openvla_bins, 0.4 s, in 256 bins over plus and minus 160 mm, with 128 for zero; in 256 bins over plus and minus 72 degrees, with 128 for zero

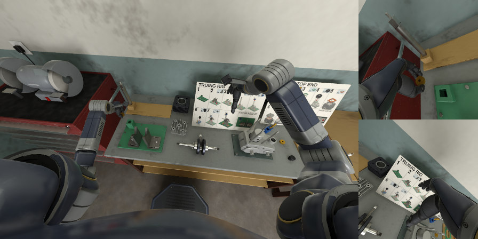R 238 -86 546, 0 57 82, 11 -82 57, 96, tips 15 -12 123, 21 106 124, 4 106 125, -13 107 122, -28 104 102. L -380 -35 787, 0 56 83, 25 80 -54, 22, tips 15 -28 124, 24 -65 125, 6 -65 125, -10 -43 56, -22 -42 51. Base. Camera 729, 0 -57 -82

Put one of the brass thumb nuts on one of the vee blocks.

128 128 128 128 128 128 255 128 128 128 128 128 128 128 128 128 128 128 128 128 128 128 148 149 94 128 127 127 20 128 128 128 128 128 128 128 128 128 128 128 128 128 128 128 128 128 128
